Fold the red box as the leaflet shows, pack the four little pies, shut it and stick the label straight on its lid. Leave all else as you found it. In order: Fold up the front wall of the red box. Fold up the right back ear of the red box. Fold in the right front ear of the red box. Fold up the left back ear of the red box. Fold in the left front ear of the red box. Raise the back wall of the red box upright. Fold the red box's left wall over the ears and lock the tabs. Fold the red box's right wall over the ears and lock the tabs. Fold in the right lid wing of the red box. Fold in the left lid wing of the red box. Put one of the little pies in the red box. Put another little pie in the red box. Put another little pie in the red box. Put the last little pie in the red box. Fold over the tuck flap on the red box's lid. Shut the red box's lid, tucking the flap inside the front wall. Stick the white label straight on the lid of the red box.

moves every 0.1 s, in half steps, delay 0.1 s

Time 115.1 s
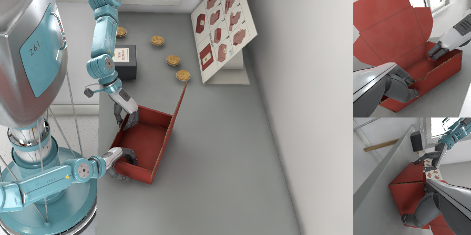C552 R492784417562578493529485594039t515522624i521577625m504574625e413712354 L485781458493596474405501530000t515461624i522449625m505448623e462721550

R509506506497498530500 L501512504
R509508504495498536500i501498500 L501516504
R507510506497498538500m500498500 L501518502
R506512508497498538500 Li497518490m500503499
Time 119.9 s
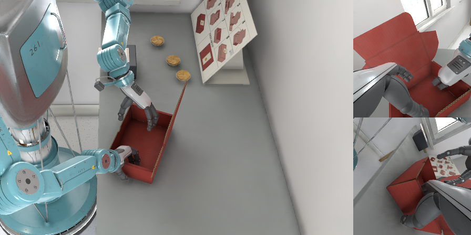C552 R493787419539591488530500595041t516518625i521575626m504575625e435699355 L496761447492597475405500530084t515503624i521404625m504404625e472716541

L515564487e491512479
L505570495500498500500
L502570499
L500572500
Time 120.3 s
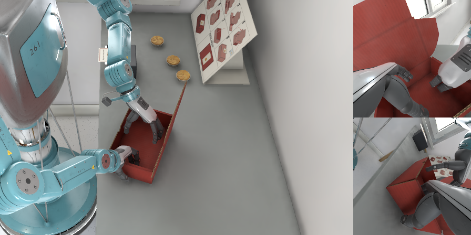C552 R493787419539591488530500595041t516518625i521575626m504575625e435699355 L500774443492597475405500530084t515503624i521404625m504404625e471718536

L500568500
L500552502
L500534502
L498526500
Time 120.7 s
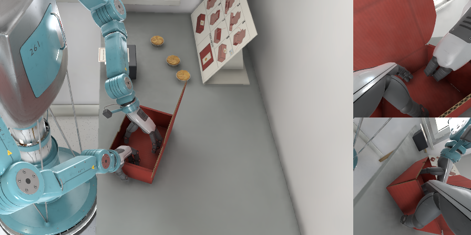C552 R493787419539591488530500595042t516518625i521576626m504575625e435699355 L501787443492597475404500530083t515503624i521404625m504405625e466722533

Ri500499500 L498534501e499504489
Ri500498500 L495532503m500497502
hold
Lm499495503
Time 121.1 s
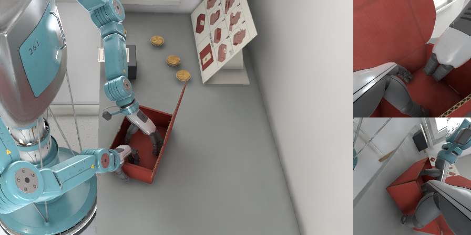C552 R493787419539591488530500595042t516518625i521576626m504575625e435699355 L501788443495596474404503529083t516504624i521404625m505407623e466722532

Ri499498499 Lt499498500m499494503
Lm499493503
Lm499492503
hold
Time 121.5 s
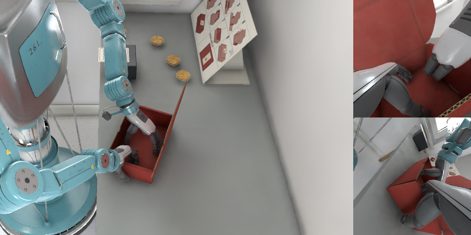C552 R493787419539591488530500595042t516518625i521575625m504575625e435699355 L501788443495596474404503529083t515504624i521404625m504407624e466722532

R505502497 Lt499498501m499491504
Ri501498500 Lm499490504
R505502497 L495532503t500498501
Lm500489502
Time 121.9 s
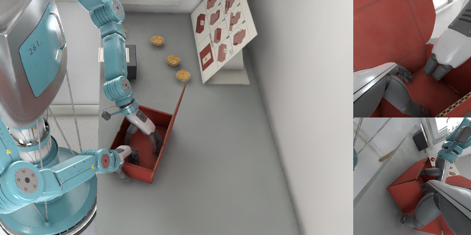C552 R493787419539591488530500595041t516518625i521575625m504575625e435699355 L501788443496596474404504529082t515503625i521404625m504407625e466722532

Ri500498500 Lt500498500m500488502
Lm500487502
Rt500505500i499500500m500495500 Lm500487502
R502500499i500501500 L495534503m500486501
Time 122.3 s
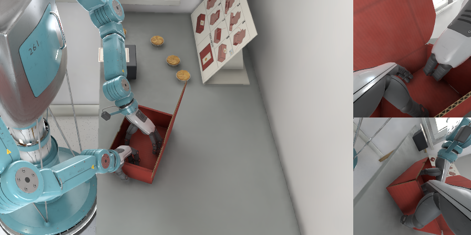C552 R493787419539591488530500595041t516518625i521575625m504575625e435699355 L501788443497596474404505529082t515503624i521404625m504407625e466722532

R502500499500498500500t499505500m500495500 Lm500485501
R504500499t499505500m500501500
R504500499t500505500m500501500 Lt500498500m500485501
R502498500t500505500 Lm500484501
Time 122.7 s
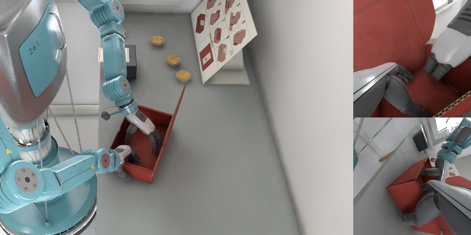C552 R493787419539591488529500596034t515525625i521576625m504572626e435699355 L501788443497596474404504529082t515502624i521404625m504406625e466722532

R502498499t500501499i500499500m500498499
R502496499499500498500t501510497i500493499m500494498 Lm500483500
R503496497499500496500t502520494i499486498m500491498
R501496496499500496500t502526491i499483496m501491497 Lm500483500
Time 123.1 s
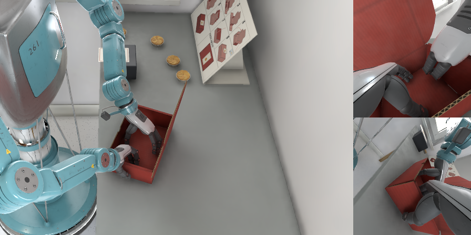C552 R493786419540591487529501596028t515528624i521573625m504570625e434699354 L501788443496596474404504529083t514502624i521404625m504403625e466722532

R502494499499498496500i499488497 Lt501499501
R502492500499498494500t501523492i500487497m500492498 Lt502498501m499490501
R502488500499500494500 Lm498493501
R502488499499500494500t501523491i500486496m500492498 Lt502495501i500502501m498499501
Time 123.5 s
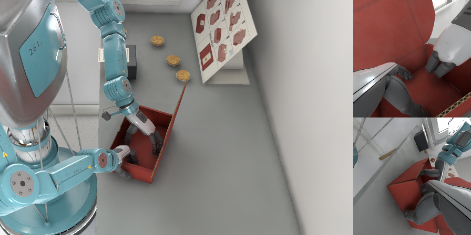C552 R493785418544589487529500596019t516533623i521568625m504566624e431700353 L501788443495596474405503530089t514503624i521404625m506394625e466722532

R502488499499500496500t501524491i499485496m500491498 Lt501489501i500506501m498507501
R500490498499500496500 Lt501481501i500511501m499511501
R500488498498500493500 Lt502474500i500514500m499514501
R501490496 Lt502475501i500509500m499513502
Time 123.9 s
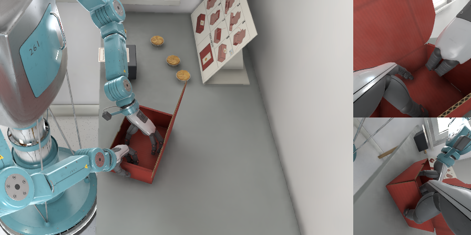C552 R493784417547587486529500596017t517534624i521567625m504565625e429701353 L501788443494596474405502530085t514502624i521413626m506392624e467722532

R501490496499500496500 Lt501481501i500502500
R501490496499500496500t499524490i500484495m501490496 Lt500490501i500495500m498514502
R499492498499500496500 Lt499496500i500492500m498511502
Lt499500500i500492500
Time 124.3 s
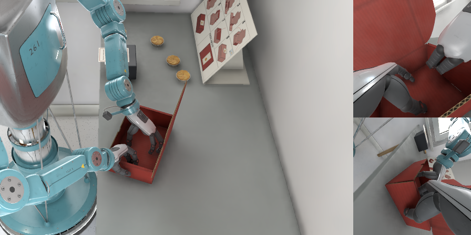C552 R493782417550585485529500596014t517536623i521566625m504565625e427702352 L501788442493596474405502530073t517494625i521415626m506397624e467722532

R500496498 Lt499502500i500494500m499507502
Lt499503500i500496500m499505502
Lt498504499i500497499
Rt498517493i499488496m500492497 Lt498505499i500497499
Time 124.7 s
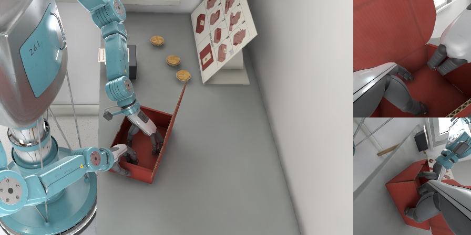C552 R493782417551585485528500596014t517536623i522566625m504565625e427702352 L502788442494596474405502530077t517496625i521408626m506399624e467722532

R502498500t499506498i500496499m500497499 Lm498504501
R502502500t500499500i500501500m500501500 Lt498505500m498503501
R504504501t500499500 Li500499500
R504508501t500499500i500502500m500502500
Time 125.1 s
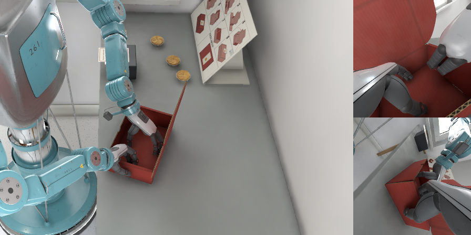C552 R493782417551585485529500596017t518535624i522567625m504565625e427702352 L502788442494596474405502530079t517496625i521405625m506399624e467722532

R503512503501500506500t500499500i500502500m500503500 Lt498506499
R503516503503500513500t499493500i500506500m500506500
R503516503504500516500t498489500i500506500m500504500
R504518501504500517500t498489500i499505500
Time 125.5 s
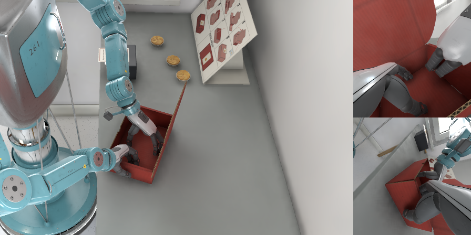C552 R494784418546588486528500596028t517529624i522573625m504570625e431700353 L502788442494596474405502530079t517496625i521405626m505399624e467722532

R503516503504500517500t499495500
R504514501504502516500t499499500
R502510499i500499500
Ri500497500
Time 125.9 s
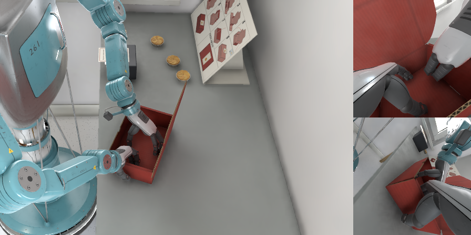C552 R494787418536592489529500596037t515522624i521576625m504572625e438697355 L502788442494596474405502530079t517496625i521405626m505399624e467722532

Ri500496500
hold
Ri500497500
hold
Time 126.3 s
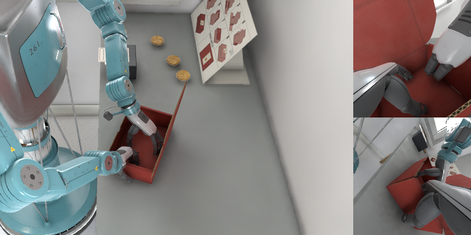C552 R494788418536593489529500596035t515522624i521573625m504572625e438697355 L502788442494596474405502530079t517496625i521405626m505399624e467722532

Ri500497500
R500502500
Ri500497500
hold
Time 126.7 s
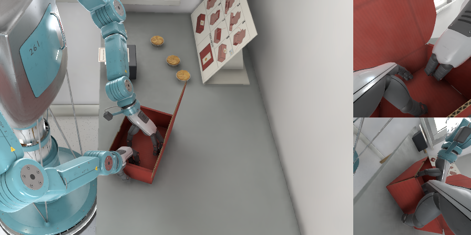C552 R494788418536593489529500596035t515522624i521572625m504571625e438697355 L502788442494596474405502530079t517496625i521405626m505399624e467722532

hold
Rt500504500i500499500m500495500
hold
Rt500504500m500495500
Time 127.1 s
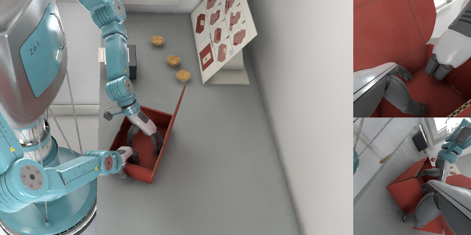C552 R494788418536593489529500596033t515523624i521572626m504570625e437697355 L502788442494596474405502530079t517496625i521405626m505399624e467722532

Rt500504500m500501499
hold
Rt500503501
Rt500504500
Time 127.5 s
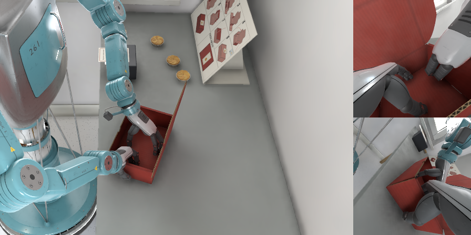C552 R494788418536593489529500596028t515528624i521572626m504570625e437697355 L502788442494596474405502530079t517496625i521405626m505399624e467722532

Rt500503499i500496499m500499500
Rt501513496i500489498m500495499
Rt502522492i500483496m500492498
R502500500t502524491i500483495m500492498
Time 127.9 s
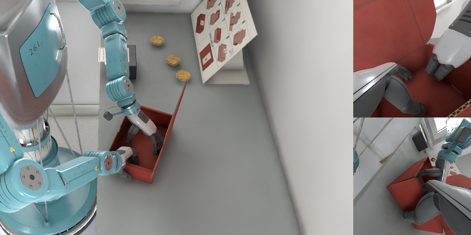C552 R494788418536593489529500596024t516530624i521569625m504569625e437697355 L502788442494596474405502530079t517496625i521405626m505399624e467722532

R500500498t502521492i500486496m500495498
Rt502523491i499485495m500495498
hold
R500498498t502521492m501494498
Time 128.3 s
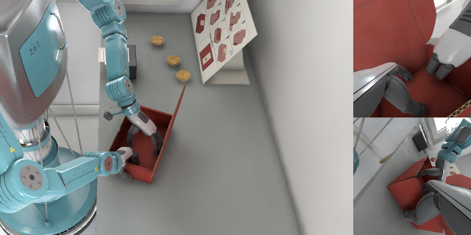C552 R494788418536593489529500596020t516532623i521567625m504567624e437697355 L502788442494596474405502530079t517496625i521405626m505399624e467722532

R501496496t501516495i500488497m501495499
R499494494t501517495i500487497
R499494494t502520493i500486496m500494498
R498492491t502521492i499483495m500492497
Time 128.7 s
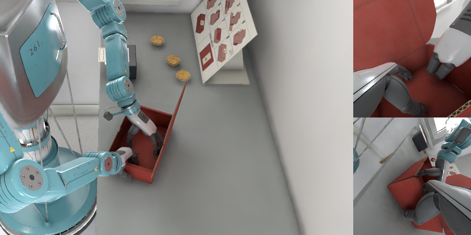C552 R493787417536593489529500596019t516534624i521568625m505568625e437696355 L502788442494596474405502530079t517496625i521405626m505400624e467722532

R498492491t502521491i499481494m500491496
R499492489
R499492489t501519492m500490496
R499490489
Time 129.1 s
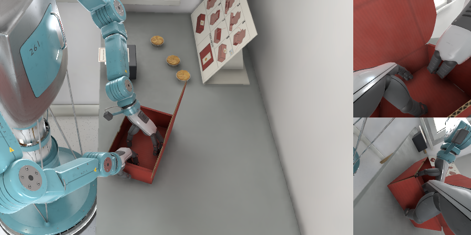C552 R493787416536593489529500596016t516537622i521568625m504567625e437696354 L502788442494596474405502530079t517497625i521405626m506400624e467722532

R499490487
R497492487t501516493i499480493
R498492485
R498492485t501514494
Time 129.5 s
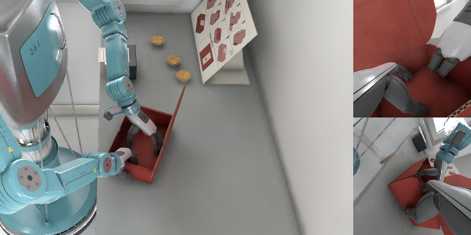C552 R493786416536593490529500596014t516539622i521568625m504568625e437695353 L502788442494596474405502530079t517497625i521405626m506400624e467722532

R498492483t500513495m500489496
R498492483
R498494483t501515493i499482494m500491496
hold
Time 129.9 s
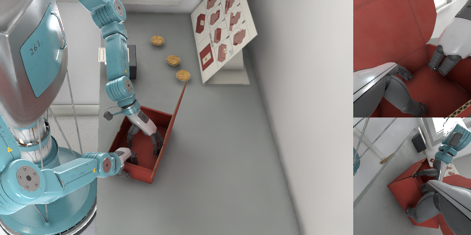C552 R493785416536593490528499596013t516541622i521568625m504568625e436694353 L502788442494596474405502530079t517496625i521405626m506400624e467722532

hold
Rt501513494
Ri499480494
hold
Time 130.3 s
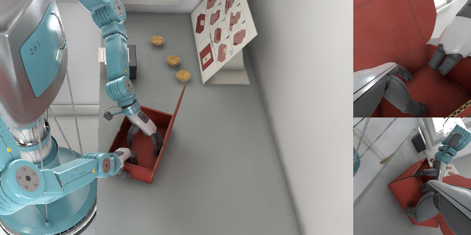C552 R492785415536593490528500596013t516542621i521570626m503569625e436694353 L502788442494596474405502530079t517497625i521405626m506400624e467722532

hold
R500496484
R498496481
R497494479
